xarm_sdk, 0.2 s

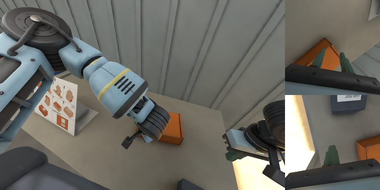R 393 -237 160, 1 1 -100, -1 100 1, 0. L 427 107 137, 38 34 -86, 57 65 50, 44. Base. Camera 197 23 535, 73 22 -64, 28 -96 0
right.set_servo_cartesian([393.3, -236.9, 160.5, 179.7, 0.4, -179.5])
right.set_gripper_position(0)
left.set_servo_cartesian([427.1, 106.7, 137.1, 149.8, 3.3, 137.2])
left.set_gripper_position(341)
base.move(0.0, 0.0, 0.0)

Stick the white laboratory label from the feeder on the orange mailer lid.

right.set_servo_cartesian([394.9, -236.2, 160.5, 180.1, 0.1, -179.4])
left.set_servo_cartesian([386.2, 125.7, 137.3, 136.0, 0.1, 133.8])
base.move(0.1, 0.2, 0.0)
